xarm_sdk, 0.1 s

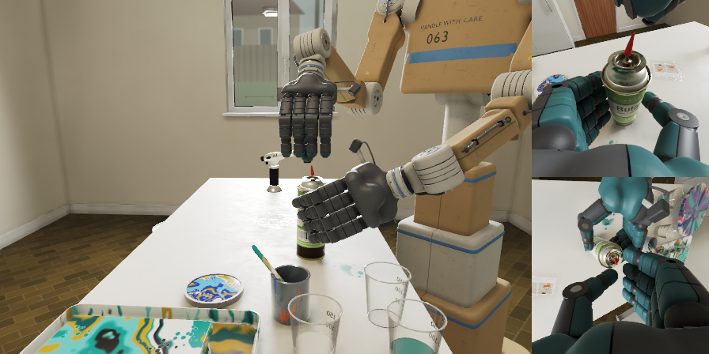R 639 -68 246, 37 30 -88, 70 52 48, 8, tips 0 -18 180, 43 15 184, 14 15 184, -14 15 184, -43 15 184. L 647 -27 104, 33 -82 -47, -93 -37 0, 59, tips 0 52 180, 43 -32 183, 14 -33 183, -14 -32 183, -43 -32 183. Camera 1227 492 365, -62 -75 -22, -77 64 -1
right.set_servo_cartesian([639.1, -68.3, 245.7, 151.3, -1.1, 127.2])
right.set_gripper_position(42)
right.move_thumb(0.0, -18.2, 180.2)
right.move_index(42.7, 15.3, 183.8)
right.move_middle(14.2, 15.3, 183.8)
right.move_ring(-14.2, 15.3, 183.8)
right.move_little(-42.7, 15.3, 183.8)
left.set_servo_cartesian([647.1, -27.5, 103.8, -179.6, -62.2, -68.8])
left.set_gripper_position(319)
left.move_thumb(0.0, 52.1, 179.9)
left.move_index(42.7, -32.5, 183.5)
left.move_middle(14.2, -32.5, 183.5)
left.move_ring(-14.2, -32.5, 183.5)
left.move_little(-42.7, -32.4, 183.5)

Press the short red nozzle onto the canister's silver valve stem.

right.set_servo_cartesian([638.7, -69.3, 237.3, 150.2, -0.5, 130.0])
right.set_gripper_position(41)
right.move_thumb(0.0, -17.7, 180.0)
right.move_index(42.7, 15.2, 183.3)
right.move_middle(14.2, 15.2, 183.3)
right.move_ring(-14.2, 15.2, 183.3)
right.move_little(-42.7, 15.2, 183.3)
left.set_servo_cartesian([647.2, -27.0, 103.9, -179.5, -62.2, -68.9])
left.set_gripper_position(239)
left.move_thumb(0.0, 35.6, 178.3)
left.move_index(42.7, -24.7, 181.4)
left.move_middle(14.2, -24.8, 181.4)
left.move_ring(-14.2, -24.7, 181.4)
left.move_little(-42.7, -24.7, 181.4)
